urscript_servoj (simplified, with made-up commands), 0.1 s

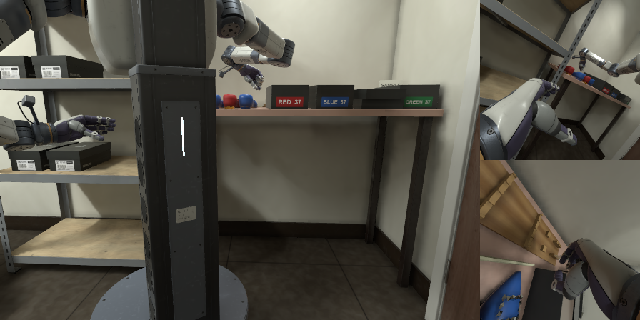R joints 60 67 -56 87 27 -109 44, 486 -616 907, -52 -37 -77, 59 -81 0, 7, tips 17 31 106, 18 63 108, 6 43 74, -10 40 66, -21 39 60. L joints -37 37 -4 115 131 -57 -46, 237 122 764, -30 -93 -23, -87 36 -34, 96, tips 15 12 123, 21 -106 124, 4 -106 125, -13 -107 122, -28 -104 102. Torso joints 602. Base. Camera -727 171 854, 85 -47 -21, -49 -87 0
right: servoj([1.0542, 1.1733, -0.9771, 1.5129, 0.4687, -1.9057, 0.7684])
right: rq_move(236)
right: set_thumb([0.017, 0.031, 0.106])
right: set_index([0.018, 0.063, 0.108])
right: set_middle([0.006, 0.043, 0.074])
right: set_ring([-0.010, 0.040, 0.066])
right: set_little([-0.021, 0.039, 0.060])
left: servoj([-0.6429, 0.6526, -0.0678, 2.0125, 2.2822, -0.9911, -0.8001])
left: rq_move(0)
left: set_thumb([0.015, 0.012, 0.123])
left: set_index([0.021, -0.106, 0.124])
left: set_middle([0.004, -0.106, 0.125])
left: set_ring([-0.013, -0.107, 0.122])
left: set_little([-0.028, -0.104, 0.102])
set_torso([0.602])
set_base([0.000, 0.000, 0.0000])

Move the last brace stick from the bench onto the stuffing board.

right: servoj([1.1163, 1.2389, -0.9527, 1.6209, 0.5763, -1.8586, 0.7398])
right: rq_move(234)
right: set_thumb([0.017, 0.031, 0.107])
right: set_index([0.017, 0.063, 0.108])
right: set_middle([0.006, 0.044, 0.075])
left: servoj([-0.6449, 0.6540, -0.0661, 2.0164, 2.2825, -0.9897, -0.7986])
set_torso([0.601])
